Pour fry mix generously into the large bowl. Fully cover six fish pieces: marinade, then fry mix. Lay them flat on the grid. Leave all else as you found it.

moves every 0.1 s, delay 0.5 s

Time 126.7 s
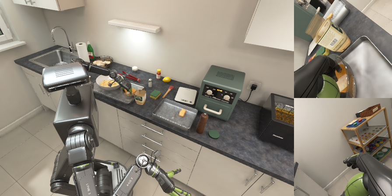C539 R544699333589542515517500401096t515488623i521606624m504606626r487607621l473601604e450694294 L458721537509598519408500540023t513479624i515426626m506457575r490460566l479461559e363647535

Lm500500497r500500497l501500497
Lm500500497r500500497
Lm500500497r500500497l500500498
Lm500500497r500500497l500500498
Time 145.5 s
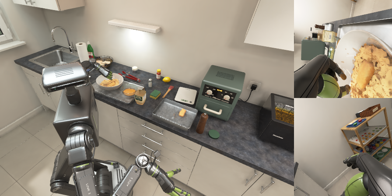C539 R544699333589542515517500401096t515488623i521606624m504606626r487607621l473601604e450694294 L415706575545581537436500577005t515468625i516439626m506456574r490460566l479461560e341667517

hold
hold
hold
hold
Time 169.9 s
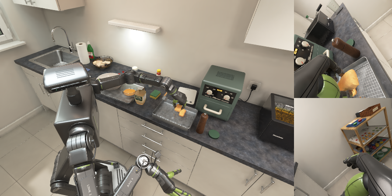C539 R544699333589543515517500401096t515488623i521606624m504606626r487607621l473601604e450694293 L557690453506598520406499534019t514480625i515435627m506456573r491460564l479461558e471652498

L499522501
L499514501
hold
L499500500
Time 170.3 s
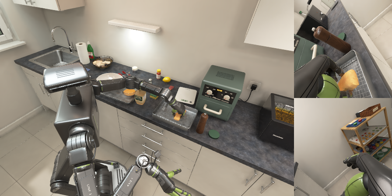C539 R544699333589543515517500401096t515488623i521606624m504606626r487607621l473601604e450694293 L558711452506598519406500534019t514480625i515435627m506456573r491460564l479461558e471663497

hold
hold
hold
hold
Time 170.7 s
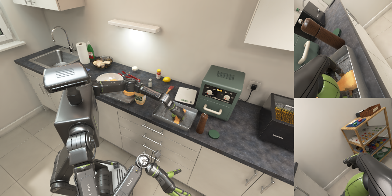C539 R544699333589543515517500401096t515488623i521606624m504606626r487607621l473601604e450694293 L558721452507598520406500533019t514480625i515435627m506456573r491460565l479461558e471669496

L498498502
L497498502
Le500497500
hold
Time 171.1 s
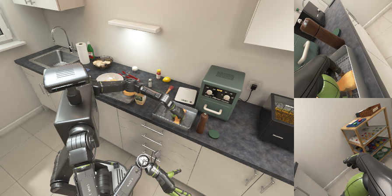C539 R544699333589543515517500401096t515488623i521606624m504606626r487607621l473601604e450694293 L558721452507598520406500533020t514480625i515435627m506456573r491460565l479461558e471669496

hold
hold
hold
hold
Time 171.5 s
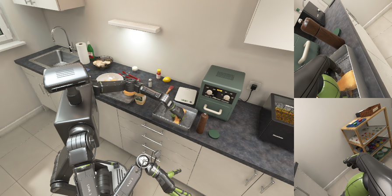C539 R544699333589543515517500401096t515488623i521606624m504606626r487607621l473601604e450694293 L558720452507598520406500533020t514480625i515435627m506456573r491460565l479461558e470669497

hold
hold
Li501506498
Lt501497499i500500499m500500501
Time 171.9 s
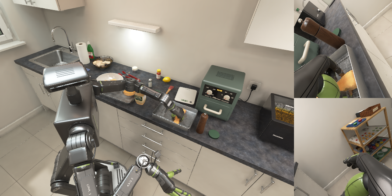C539 R544699333589543515517500401096t515488623i521606624m504606626r487607621l473601604e449693293 L558720452507598520406500533020t514480625i515435627m506456573r491460565l479461558e470669497

Lt501504499i500490499l500500501
Lt501507499i500485499m500500501r500500501
Lt500507499i500486498m500500501
Li500491499
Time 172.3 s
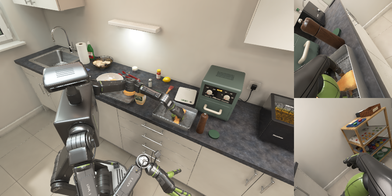C539 R544699333589543515517500401096t515488623i521606624m504606626r487607621l473601604e449693293 L558720452507598520406500533020t514480625i515435627m506456573r491460565l479461558e470669497

Lt500502500i500497500
hold
hold
hold
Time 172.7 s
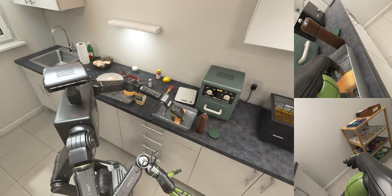C539 R544699333589543515517500401096t515488623i521606624m504606626r487607621l473601604e449693293 L558720452507598520406500533030t515485624i515423626m506456574r491460566l478461559e470669497

L499497501
L499489501
L498479501
L498468501500498501500
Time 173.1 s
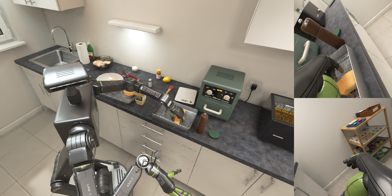C539 R544699333589543515517500401096t515488623i521606624m504606626r487607621l473601604e449693293 L558720452507598520406500533036t515488624i515418625m506456574r491460566l478461559e470669497

L497460502500496501500
L493453508501494501500e503472502
L486454517501491502500
L475468533501491502500
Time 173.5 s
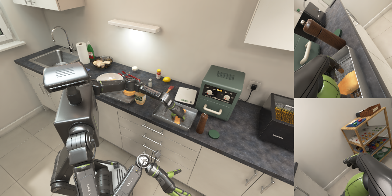C539 R544699333589543515517500401096t515488623i521606624m504606626r487607621l473601604e449693293 L558717452507598520406500533036t515488624i515418625m506456574r491460566l478461559e470668497

L465484546501491502500
L461492552501491502500
L461494553501492503500
L461495552501492503500e466497537
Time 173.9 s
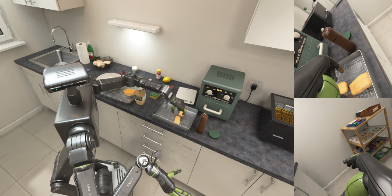C539 R544699333589543515517500401096t515488623i521606624m504606626r487607621l473601604e450694293 L556699455504598521403498526036t515488624i515418625m506456574r491460566l478461559e471659498

L461495551501492502500e463496534
L461495551501492502500e461497531
L461495552501491503500
L461494552501491502500
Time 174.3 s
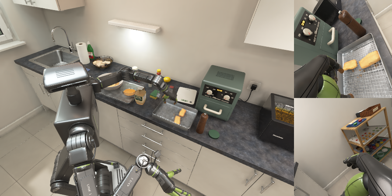C539 R544699333589542516517500401096t515488623i521606624m504606626r487607621l473601604e450694293 L542692475499597523401496512036t515488624i515418625m506456574r491460566l478461559e462655513

L461495551501492502500
L461495551501492502500
L462494551501492502500
L462494551501492502500
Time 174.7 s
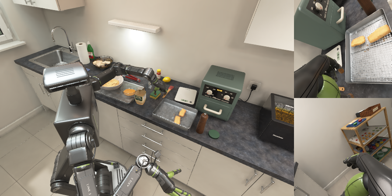C539 R544699333589543515517500401096t515488623i521606624m504606626r487607621l473601604e449694293 L525690497493597524400493500036t515488624i515418625m506456574r491460566l478461559e445654529

L462494550501492502500
L462494550501492502500
L462494551501491502500
L462494551501491502500
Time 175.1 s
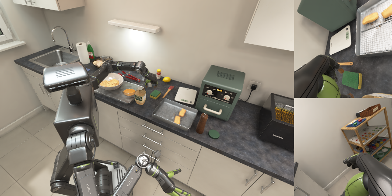C539 R544699333589543515517500401096t515488623i521606624m504606626r487607621l473601604e450694293 L508688520488596524401491487036t515488624i515418625m506456574r491460566l478461559e426654539

L462494550501492502500
L462494550501492502500
L462494550501492502500
L461494551502492502500
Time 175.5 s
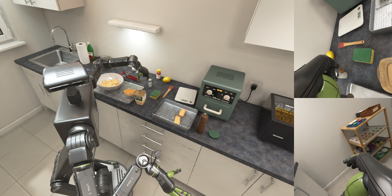C539 R544699333589543515517500401096t515488623i521606624m504606626r487607621l473601604e450694294 L491685543482596523404488474036t515488624i515418625m506456574r491460566l478461559e407654543

L461494551502491502500
L462493550501491501500
L465493547501492501500
L471495538502494502500
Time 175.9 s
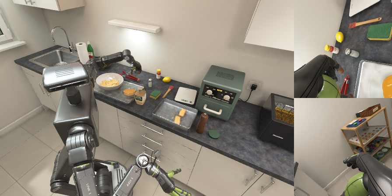C539 R544699333589543515517500401096t515488623i521606624m504606626r487607621l473601604e450694294 L474683566476595521409486462036t515488624i515418625m506456574r491460566l478461559e392653543

L480497526502496501500
L490497512501498500500
hold
hold
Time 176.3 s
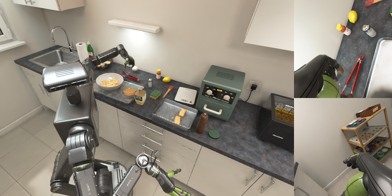C539 R544699333589542515517500401096t515488623i521606624m504606626r487607621l473601604e450694294 L458681589471594519415484450036t515488624i515418625m506456574r491460566l478461559e384652542

hold
hold
hold
L500499498
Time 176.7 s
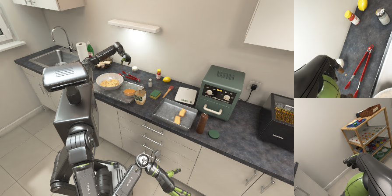C539 R544699333589542515517500401096t515488623i521606624m504606626r487607621l473601604e450694294 L450680599469593519418484446036t515488624i515418625m506456574r491460566l478461559e383652542

hold
L500499498
hold
hold
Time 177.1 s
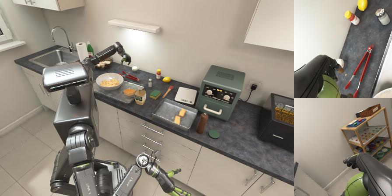C539 R544699333589543515517500401096t515488623i521606624m504606626r487607621l473601604e450694294 L450680599469593519418484445036t515488624i515418625m506456574r491460566l478461559e383652542

hold
B499501500
B496505500
B492512500
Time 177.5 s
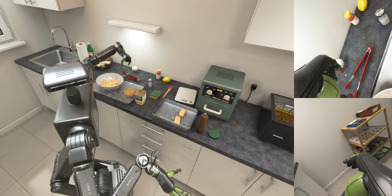C539 R544699333589542515517500401096t515488623i521606624m504606626r487607621l473601604e450694294 L451680598469593519418484445036t515488624i515418625m506456574r491460566l478461559e383652542

B487520499
B483527499
B479534499
B475539499
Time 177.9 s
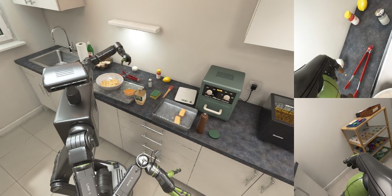C539 R544699333589543515517500401096t515488623i521606624m504606626r487607621l473601604e450694294 L450680598469593519418484445036t515488624i515418625m506456574r491460566l478461559e382652542

B471544499
B468548499
B466552499
B464555499
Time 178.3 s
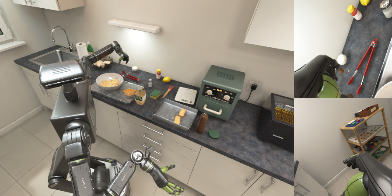C539 R536699340589543515517500401096t515488623i521606624m504606626r487607621l473601604e442694300 L443679606469593519418484446036t515488624i515418625m506456574r491460566l478461559e376652549

B463556499
B463557499
B463557499
B463557499
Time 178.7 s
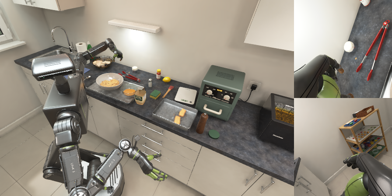C539 R518699357589543515516500401096t515488623i521606624m504606626r487607621l473601604e426694316 L426680623469593519417484446036t515488624i515418625m506456574r491460566l478461559e360652565

B465554498
B467551498
B469548499
B471544499
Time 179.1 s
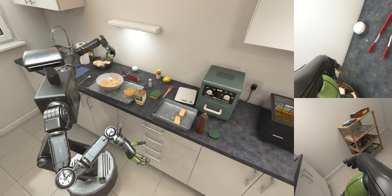C539 R496699378589542515516500401096t515488623i521606624m504606626r487607621l473601604e404694337 L405680644469593519417484446036t515488624i515418625m506456574r491460566l478461559e339652585

B475538499
B479532499
B483526500
B487520500
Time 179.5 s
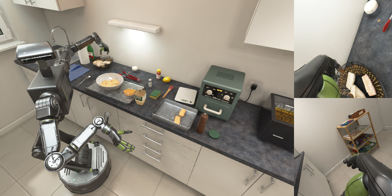C539 R475699397589542514516500401096t515488623i521606624m504606626r487607621l473601604e383694357 L385680664469593519417484447036t515488624i515418625m506456574r491460566l478461559e319652606

B492512500
B497505500
hold
hold
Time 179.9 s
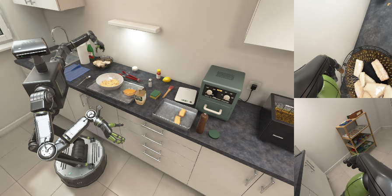C539 R461698411590542514515500401096t515488623i521606624m504606626r487607621l473601604e368694371 L372680677470593519417484447036t515488624i515418625m506456574r491460566l478461559e305652620

hold
hold
hold
hold
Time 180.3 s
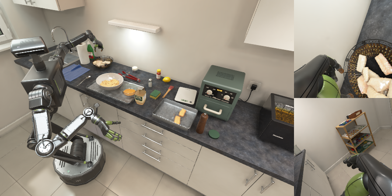C539 R457699414590542514515500401096t515488623i521606624m504606626r487607621l473601604e363693376 L368680681470593519417484447036t515488624i515418625m506456574r491460566l478461559e300652626

hold
hold
hold
hold
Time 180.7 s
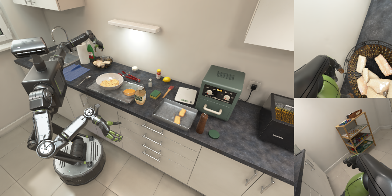C539 R458699414589542514515500401096t515488623i521606624m504606626r487607621l473601604e363694376 L369680681469593519417484447036t515488624i515418625m506456574r491460566l478461559e300652625

L494504507496500497500
L489511516491500493500
L485515523488500491500
L483517525487500490500
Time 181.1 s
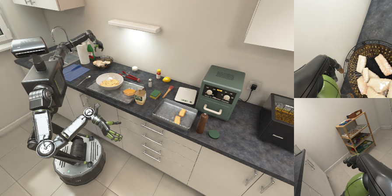C539 R458699414589542514515500401096t515488623i521606624m504606626r487607621l473601604e363694376 L369680681469593519417484447036t515488624i515418625m506456574r491460566l478461559e300652626

L485516522488500490500
L488513518491500492500
L494506509495500496500
hold
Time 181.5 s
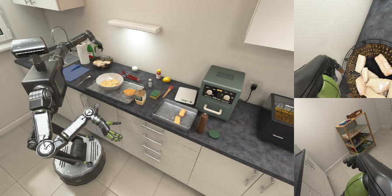C539 R458699414589543514515500401096t515488623i521606624m504606626r487607621l473601604e363694376 L367683684474596513416484448036t515488624i515418625m506456574r491460566l478461559e299652625

L500498498
hold
hold
hold
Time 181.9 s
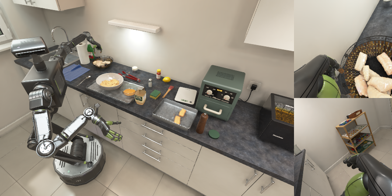C539 R458699414589542514516500401096t515488623i521606624m504606626r487607621l473601604e363694376 L360691694488599494414486451036t515488624i515418625m506456574r491460566l478461559e303653626

hold
hold
L505499493499490502500t500494500i500505500
L510500486499480504500
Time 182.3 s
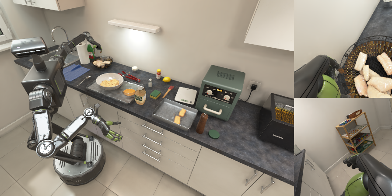C539 R458699414589543514515500401096t515488623i521606624m504606626r487607621l473601604e363694376 L360691694488599493414486451036t515488624i515418625m506456574r491460566l478461559e304653626

L513501481499473505500i500505500
L515502480498470505500t500496500i500505500
L516502480498469506500t500500499i500502500
L516502480498469506500t500495499i500506499m500500499r500500499l501500499
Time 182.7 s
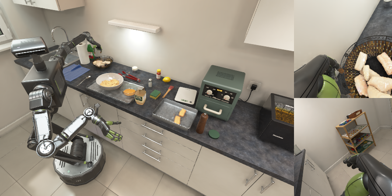C539 R458699414589543514515500401096t515488623i521606624m504606626r487607621l473601604e363694376 L361691694488599493415486449036t515488624i515418625m506456574r491460566l478461559e304653626

L516502479498469506500t500498500i500502500m500501500r499500500l501500500
L515502479498468506500t500497500i500504499m500500499
L515503480499468506500t500500501i500499501m500500501r500500501l500500501
L515505480499469506500i500499500
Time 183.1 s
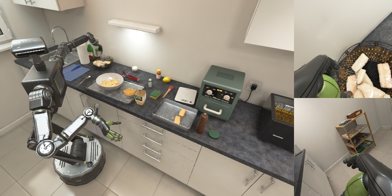C539 R458699414589542514515500401096t515488623i521606624m504606626r487607621l473601604e363694376 L366692686484598486444479420026t515482624i515425626m506456574r491460566l478461559e302653626

L514516482498472505500
L511527485498477504500e521505499
L505532491499487503500e511505499
L501528496500495501500e504505500
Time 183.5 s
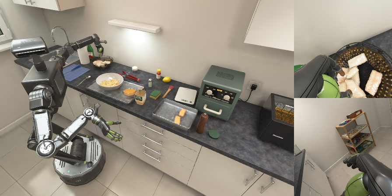C539 R458699414589543514515500401096t515488623i521606624m504606626r487607621l473601604e363694376 L373693677485596477490475404022t515479624i515428625m506457574r490460566l479461559e311654627

L499517499
hold
L499499499
hold
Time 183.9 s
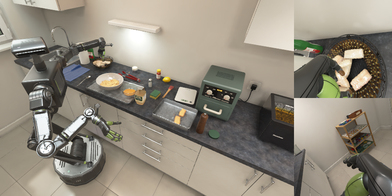C539 R458699414589543514515500401096t515488623i521606624m504606626r487607621l473601604e363694376 L379701670488595470526474407023t515480625i515427625m506457575r490460566l479461560e323657627

hold
hold
hold
L500509498
